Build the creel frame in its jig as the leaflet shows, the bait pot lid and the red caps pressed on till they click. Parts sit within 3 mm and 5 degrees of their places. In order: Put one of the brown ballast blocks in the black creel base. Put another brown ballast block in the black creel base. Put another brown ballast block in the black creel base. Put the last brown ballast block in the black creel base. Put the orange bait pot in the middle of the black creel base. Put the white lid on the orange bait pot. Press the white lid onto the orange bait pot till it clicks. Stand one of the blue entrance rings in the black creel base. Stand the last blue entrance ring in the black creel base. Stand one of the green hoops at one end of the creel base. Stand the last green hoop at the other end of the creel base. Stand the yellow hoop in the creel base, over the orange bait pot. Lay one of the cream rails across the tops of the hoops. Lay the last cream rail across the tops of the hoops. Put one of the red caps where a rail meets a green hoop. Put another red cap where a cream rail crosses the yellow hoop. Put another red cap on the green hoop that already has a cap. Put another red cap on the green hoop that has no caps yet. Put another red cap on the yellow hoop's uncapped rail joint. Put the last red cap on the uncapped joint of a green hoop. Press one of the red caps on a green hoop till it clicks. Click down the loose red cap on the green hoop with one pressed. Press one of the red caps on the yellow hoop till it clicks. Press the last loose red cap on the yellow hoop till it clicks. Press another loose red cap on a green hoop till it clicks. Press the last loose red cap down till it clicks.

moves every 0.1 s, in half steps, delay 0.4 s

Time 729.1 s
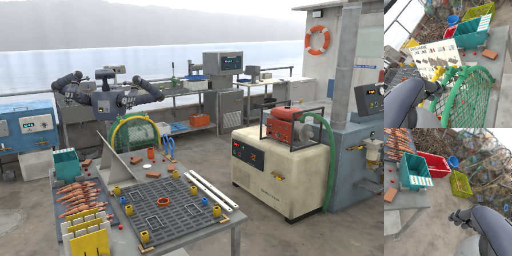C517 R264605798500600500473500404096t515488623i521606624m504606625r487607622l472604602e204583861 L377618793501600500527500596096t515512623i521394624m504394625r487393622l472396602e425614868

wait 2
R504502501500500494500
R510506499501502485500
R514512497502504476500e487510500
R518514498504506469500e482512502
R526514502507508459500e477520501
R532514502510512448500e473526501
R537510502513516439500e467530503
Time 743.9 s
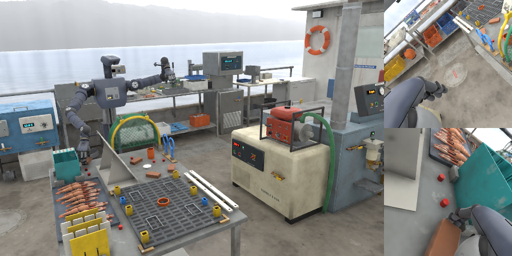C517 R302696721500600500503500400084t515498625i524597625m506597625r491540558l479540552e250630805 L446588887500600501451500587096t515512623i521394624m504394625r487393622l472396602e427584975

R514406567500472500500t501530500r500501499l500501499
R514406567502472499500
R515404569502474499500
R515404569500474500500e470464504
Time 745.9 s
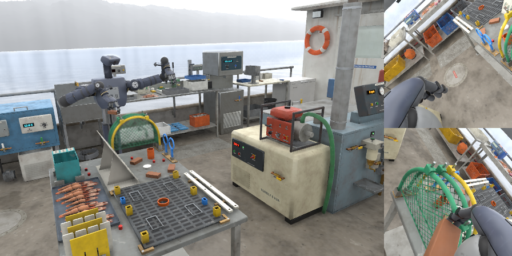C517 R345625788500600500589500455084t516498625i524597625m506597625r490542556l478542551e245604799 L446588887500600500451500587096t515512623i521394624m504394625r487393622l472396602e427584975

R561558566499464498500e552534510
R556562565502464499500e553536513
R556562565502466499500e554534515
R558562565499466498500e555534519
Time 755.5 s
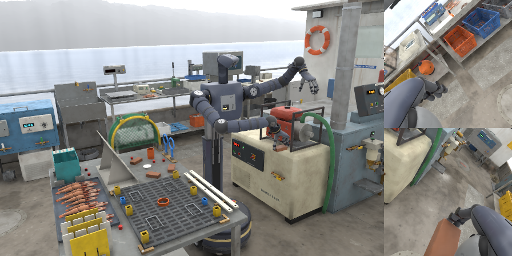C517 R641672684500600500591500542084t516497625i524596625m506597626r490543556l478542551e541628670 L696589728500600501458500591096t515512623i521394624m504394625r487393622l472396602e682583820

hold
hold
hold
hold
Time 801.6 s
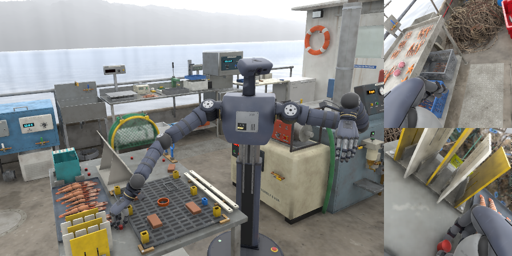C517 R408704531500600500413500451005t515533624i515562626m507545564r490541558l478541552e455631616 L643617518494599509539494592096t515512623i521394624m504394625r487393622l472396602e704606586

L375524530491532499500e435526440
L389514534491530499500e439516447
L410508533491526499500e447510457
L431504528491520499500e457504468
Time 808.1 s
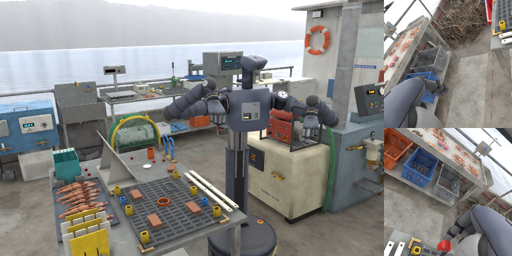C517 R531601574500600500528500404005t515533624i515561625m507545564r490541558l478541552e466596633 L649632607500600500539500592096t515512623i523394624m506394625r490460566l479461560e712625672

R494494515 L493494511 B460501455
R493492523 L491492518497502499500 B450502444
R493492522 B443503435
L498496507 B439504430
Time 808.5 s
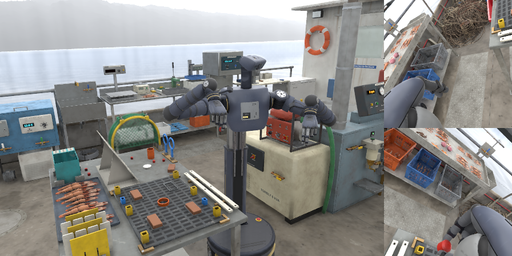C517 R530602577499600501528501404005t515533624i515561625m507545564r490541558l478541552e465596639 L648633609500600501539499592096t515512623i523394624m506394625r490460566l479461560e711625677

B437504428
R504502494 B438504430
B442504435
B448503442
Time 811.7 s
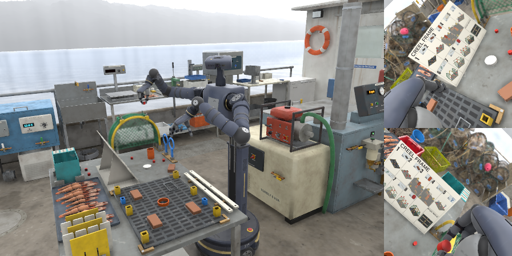C517 R410602750500600500419500441005t515533624i515561625m507545564r490541558l478541552e446596830 L479633648500600500600500492096t515512623i523394624m506394625r490460566l479461560e562625610

hold
hold
hold
L496518512t500498501i500503501m500502500 B500500500
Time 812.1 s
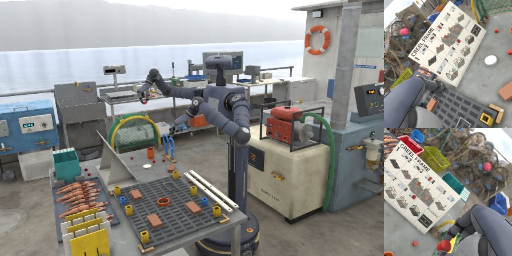C517 R410601749500600500419500442005t515533624i515561625m507545564r490541558l478541552e446596830 L480633648500600500600500492096t515512623i523394624m506394625r490460566l479461560e563625610

L486538526t500490501i500513501m500510500
L478558539500498500500t500489501i500515501m500512500
L474570547t500486501i501511500m500512500
L473576551t500497501i501499500m500501500l500500499
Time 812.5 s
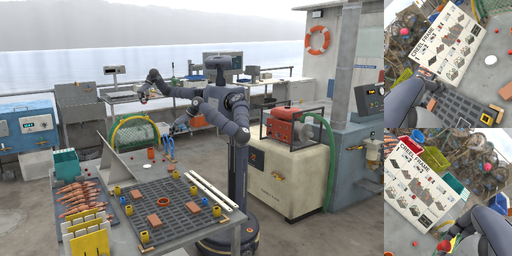C517 R410602749500600500419500441005t515533624i515561625m507545564r490541558l478541552e446596830 L479633648500600500600500492096t515512623i523394624m506394625r490460566l479461560e563625610

L472578554t500486501i500505501m500507500r500500498l500499498
L471580552500498500500t500497500i500503500m500505500r499500500l500500499
L471580552t500500499i500502499r500500501
L471580552t500504499i500497499r500500501l500500501
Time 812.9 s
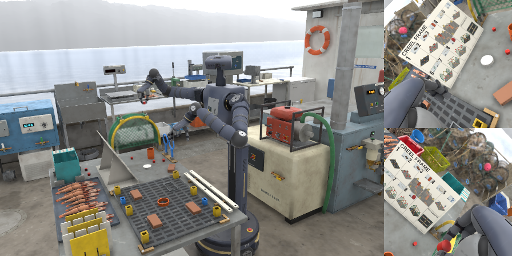C517 R410602749500600500419500442005t515533624i515561625m507545564r490541558l478541552e446596830 L475644656500600500600500493078t515500624i523409626m506406625r490460566l479461560e559631614

L472580554501498502500t500490499i500504500m500507499r500500499l500500499
L472580554t500499500i500501500m501500500r500500501l500500501
L471578552t500493500i500506500m500503500r500500499l500500499
L474572549498498501500t500505500i500499500m500497501r500500501l500500501
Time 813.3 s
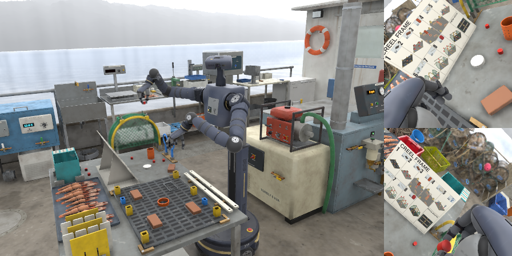C517 R410601749500600500419500442005t515533624i515561625m507545564r490541558l478541552e446596830 L470659666501600500600499494066t515493625i524412626m506411625r490460565l479461559e553642621

L477564544m500498500
L482550534
L489534523
L496518512
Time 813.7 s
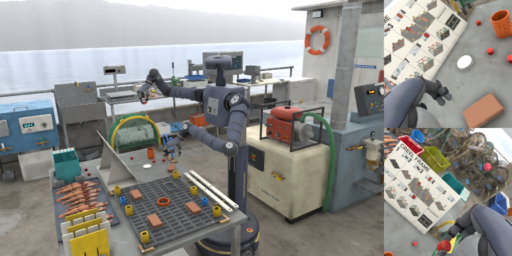C517 R410602749500600500419500442005t515533624i515561625m507545564r490541558l478541552e446596830 L462679679500600500600500495062t515491625i524414625m506414625r490460566l478461559e549652630

hold
hold
hold
hold
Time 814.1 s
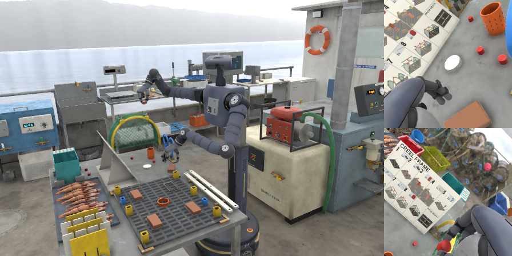C517 R410602749500600500419500441005t515533624i515561625m507545564r490541558l478541552e446596830 L458690687500600500600500496067t515494625i524413626m506412625r490460566l478461560e546657637

L498516501502498499500t500496500i500504500m500504500
L497532499t500495500m500505500
L500540500t500499500i500501500m500501500
L500538500501500502500t500491500i500504500m500504500r500500499l501500499e510506503
L500532500t500499500i500501500m500501500l501500500
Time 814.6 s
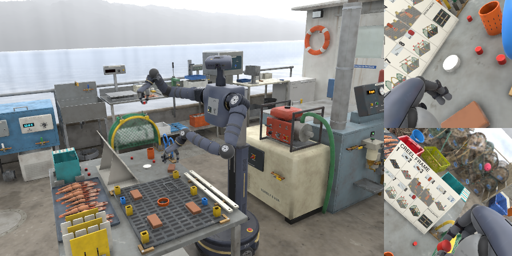C517 R410602749500600500419500441005t515533624i515561625m507545564r490541558l478541552e446596830 L458691687500600500600500496067t515494625i524413626m506412625r490460566l478461560e546658638

L499524498t500492500i500504500m500505500l500500499
L500514500t500502500i500499500m500499500l500500501
Li500499500m500499500l500500501
Lr500500501l501500500
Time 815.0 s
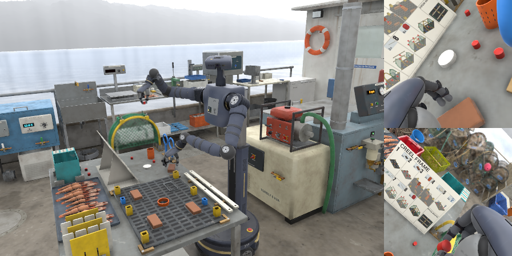C517 R410602749500600500419500442005t515533624i515561625m507545564r490541558l478541552e446596830 L458699687500600501600500496059t515490625i524416626m506416625r490460566l478461560e548659639

hold
Lt500496500i500504500m500504500
Lt500488500i500512500m500512500
Li500512500m500512500
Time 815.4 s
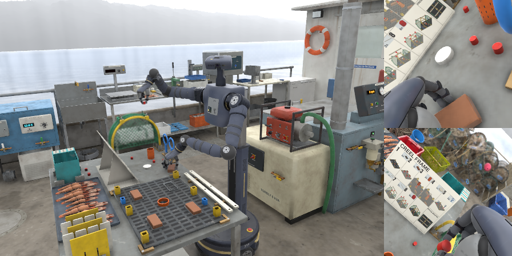C517 R410602749500600500419500442005t515533624i515561625m507545564r490541558l478541552e446596830 L458702687500600501600500497055t515487625i524417626m506417625r490460566l479461560e548660639

Lt500489500i500512500m500511500
Lt500494499i499501499m500501499r500500499
Lt501482496i499506498m500505497r500500497l500500498
Lt502472492i498511497m500510496l500500497
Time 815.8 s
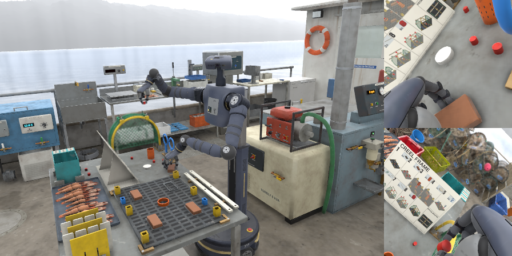C517 R410602749500600500419500442005t515533624i515561625m507545564r490541558l478541552e446596830 L458702687500600501600500497043t515483625i524425626m506425625r490460566l479461560e548660639

Lt503472492i499512497m500512496r500500497
Lt503470491i499516496m499515495r500500497l501500497
Lr500500497
Li498516497r500500497l501499498
Lr500500497l500500498
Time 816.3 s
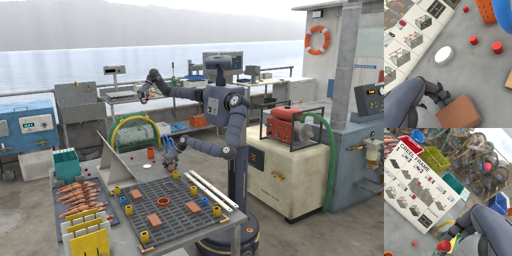C517 R410602749500600500419500442005t515533624i515561625m507545564r490541558l478541552e446596830 L458702687500600501600500497040t515480625i524426625m506426625r490460564l479461558e548660639

hold
Lm500515496r500499497l500500498
hold
L500488500
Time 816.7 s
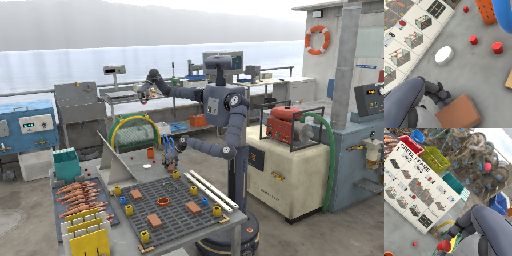C517 R410602749500600500419500442005t515533624i515561625m507545564r490541558l478541552e446596830 L458702687500600501600500497039t515480625i524426625m506426625r490460561l479461555e549660639

L502468499r499499499l500499499
L500446487500496500500
L501428466500492500500
L503432442500488500500t502471491r500498499l500499499
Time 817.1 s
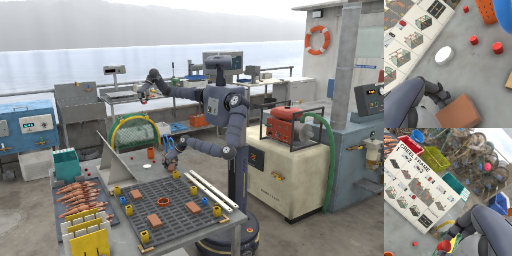C517 R410602749500600500419500442005t515533624i515561625m507545564r490541558l478541552e446596830 L458702687500600501600500497039t515480625i523426626m506426625r491460557l479461552e548660639

L504448420500484500500
L504464406500482500500
L504472401498480501500e527472461
L504480401498476501500e529474467
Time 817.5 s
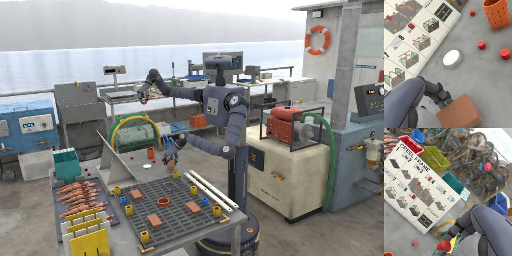C517 R410602749500600500419500442005t515533624i515561625m507545564r490541558l478541552e446596830 L458693684500600501600500499039t516480625i523426626m507426626r490459557l479460551e548657637

L504488399500474500500e527478474
L504494399500472500500e526482478
L504496401500474500500e523484481
L504492401500476500500e521482482
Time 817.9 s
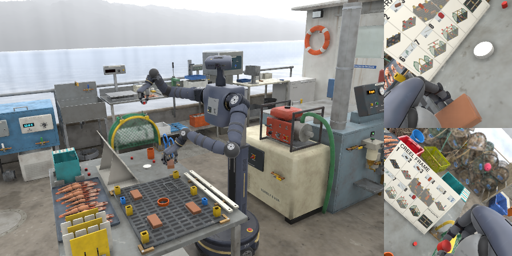C517 R410602749500600500419500442005t515533624i515561625m507545564r490541558l478541552e446596830 L459685664500600501599500513039t515480624i523426626m507426626r490457556l478459551e553652629

L506492401498476501500e519480481
L508502411498480501500
L508526430500486500500
L504540456500490500500
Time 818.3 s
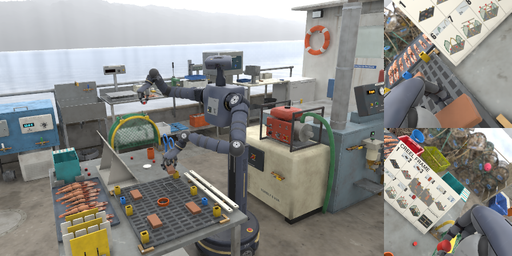C517 R410602749500600500419500441005t515533624i515561625m507545564r490541558l478541552e446596830 L459684642500600501595500532039t515480624i523426626m507426626r490457556l478459551e559648624

L502540482
L500526500
hold
L501496504498500501500
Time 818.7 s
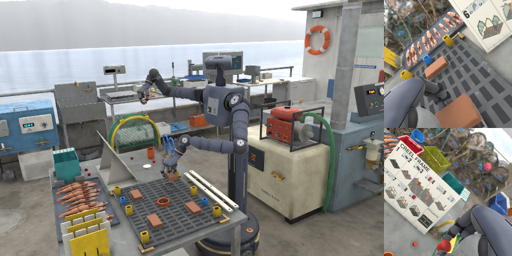C517 R410602749500600500419500442005t515533624i515561625m507545564r490541558l478541552e446596830 L461687623500600501589500546039t515480624i523426626m507426626r490457556l478459551e562645621

L503494501
hold
L500494500
hold
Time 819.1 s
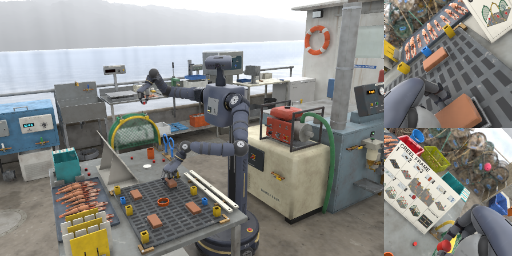C517 R410602749500600500419500442005t515533624i515561625m507545564r490541558l478541552e446596830 L461694621500600501588500548039t515480624i523426626m507426626r490457556l478459551e563647622

L501492502
L501492502
hold
hold
L501508502497502499500
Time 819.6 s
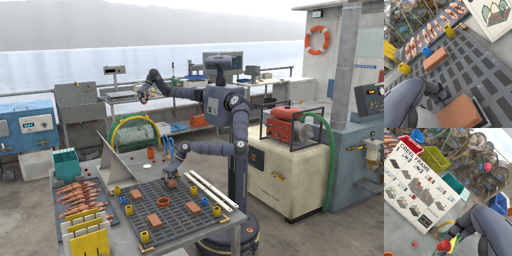C517 R410602749500600500419500441005t515533624i515561625m507545564r490541558l478541552e446596830 L461694621500600500588500548039t515480624i523426626m507426626r490457556l478459551e563647623

L499522503495502498500
L499526504
L501520502
L503508501
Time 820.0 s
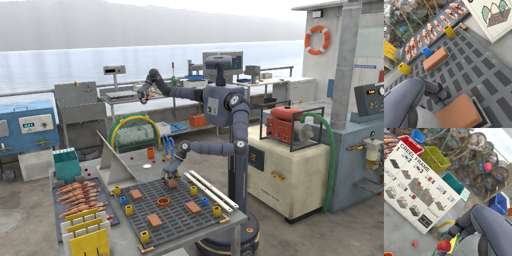C517 R410602749500600500419500441005t515533624i515561625m507545564r490541558l478541552e446596830 L461694621500600500588500548039t515480624i523426626m507426626r490457556l478459551e563647622

L503500501
hold
hold
hold
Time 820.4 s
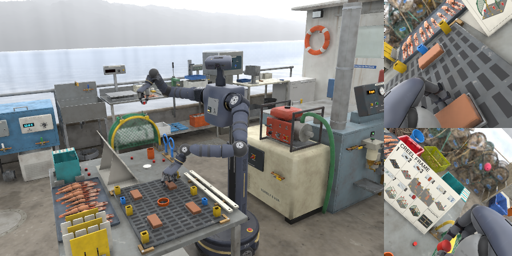C517 R410602749500600500419500442005t515533624i515561625m507545564r490541558l478541552e446596830 L460699621501600498588500547039t515481624i523426626m506426625r490457556l478459551e562649624

L502504499t501475493i499513497m499513496
Lt500489498i500505499m500505498
Lt500501500i500499500m500499500
Lt500501500i500498500m500498501
L500502500t500502500i500497500m500497501
Lt500503500i500496500m500495501
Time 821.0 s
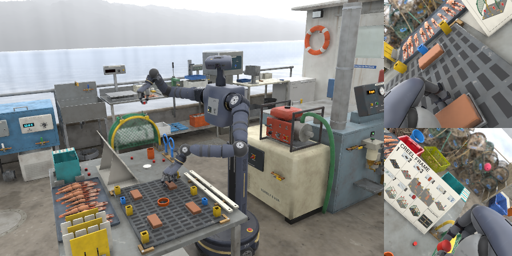C517 R410602749500600500419500442005t515533624i515561625m507545564r490541558l478541552e446596830 L460699621500600498588501547040t515481624i523427626m506427625r490457556l478459551e563649624

Lt500509500i500490500m500488501r500501504l500500502
Lt500514500i500486500m500479500l500501503
Lt500511500i500489500m500487500r500502507l501502506
Lt500505500m500495500l500501504
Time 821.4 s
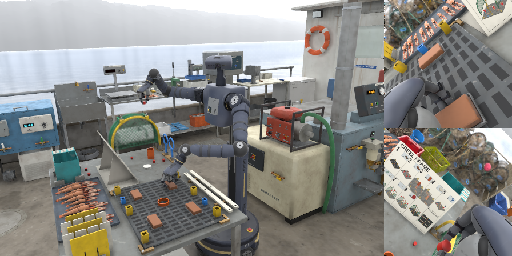C517 R410602749500600500419500442005t515533624i515561625m507545564r490541558l478541552e446596830 L461699621500600498588501547045t515484625i524424626m506425625r490457556l478459551e563649624

Lm500502500r500499503
Lr500500502l500500502
L500498500r500500502
L500482500
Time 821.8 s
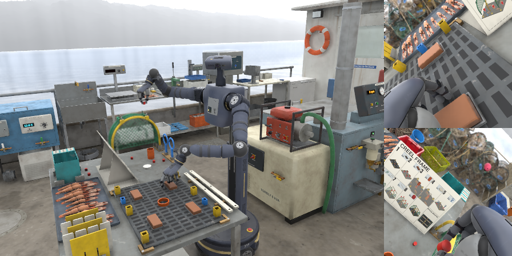C517 R410602749500600500419500442005t515533624i515561625m507545564r490541558l478541552e446596830 L461700621501600498588500547073t515497625i524410626m506407625r490459562l478460555e562649624

L500460500500502500500r500501501l501500502
L496444512r500501501
L489440529500504500500
L476454559500510500500
L464476586500516500500e454504514
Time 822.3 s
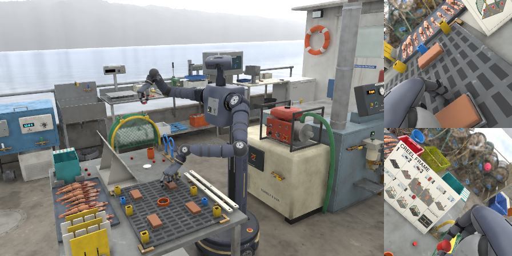C517 R410602749500600500419500442005t515533624i515561625m507545564r490541558l478541552e446596830 L461698621501600498588500547073t515497625i524410626m506409625r490459565l478461558e562649624

L458488601500516500500e445510523
L457492603500516500500e441514531
L457492603500520500500e440512533
L459492603502522499500
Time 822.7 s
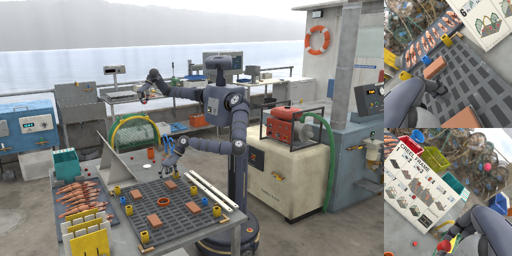C517 R410601749500600500419500442005t515533624i515561625m507545564r490541558l478541552e446596830 L458687628500600498590501543073t515497625i524410626m506409625r490460566l479461560e559647623

L458488601502522499500
L461486602500526500500
L461484602501530502500
L461484602502532499500
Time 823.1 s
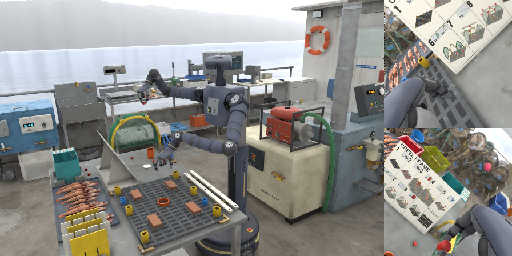C517 R410602749500600500419500442005t515533624i515561625m507545564r490541558l478541552e446596830 L449685650500600498595500531073t515497625i524410626m506409625r490460566l479461560e546650629

L461480602502534499500
L463480601501534502500e441482539
L463484601501534502500
L464488603502534499500
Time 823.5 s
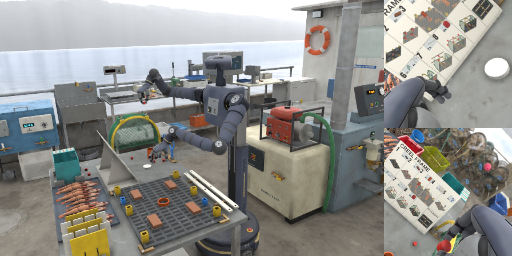C517 R410602749500600500419500442005t515533624i515561625m507545564r490541558l478541552e446596830 L440682672500600498599500512073t515497625i524410626m506409625r490460566l479461560e533650638

L464492605502532499500
L464496605503530501500e447474556
L466504605501528502500e445456549
L467510602501524502500e442442547
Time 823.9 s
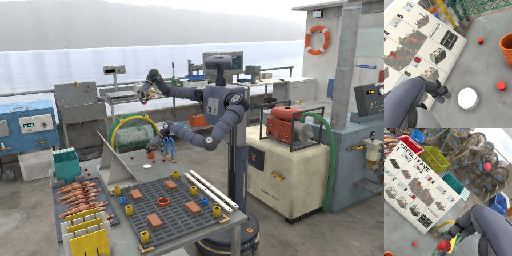C517 R410602749500600500419500442005t515533624i515561625m507545564r490541558l478541552e446596830 L431678695500600499599500486073t515497625i524410626m506409625r490460566l479461560e520647647

L470514597502520499500e446440552
L472516590502518499500e452442559
L477514574501514502500e464454555
L484510552501510502500e479476545
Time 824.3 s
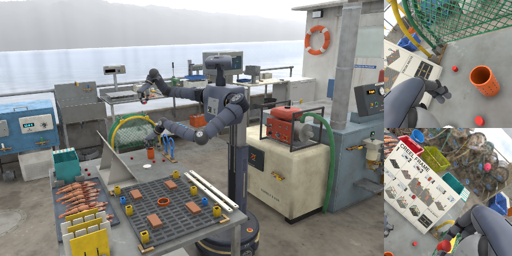C517 R410602749500600500419500442005t515533624i515561625m507545564r490541558l478541552e446596830 L423678718500600499593500463073t515497625i524410626m506409625r490460566l479461560e508640659

L492506526e492492526
L498502507
hold
hold
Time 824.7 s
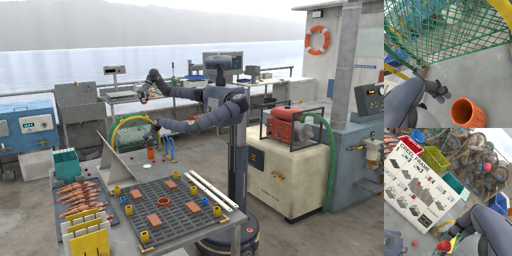C517 R410602749500600500419500442005t515533624i515561625m507545564r490541558l478541552e446596830 L417681738500600499587499450073t515497625i524410626m506410625r490460566l479461560e497628672

L500500500
hold
L500506500t500497500i500504500m500504500
L499522498
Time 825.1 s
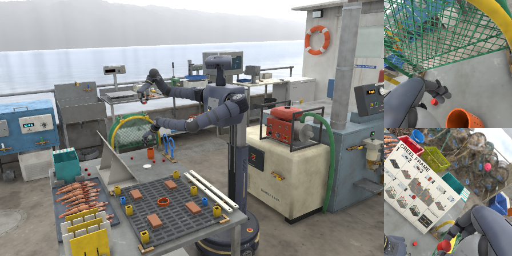C517 R410602749500600500419500441005t515533624i515561625m507545564r490541558l478541552e446596830 L416682741500600500586500449073t515497625i524410626m506410625r490460566l479461560e496627675

L499534498t500497500
L500538500t500495500m500503500
L500538500t500500499m500501500
L501532502t500496500i500503500m500503500
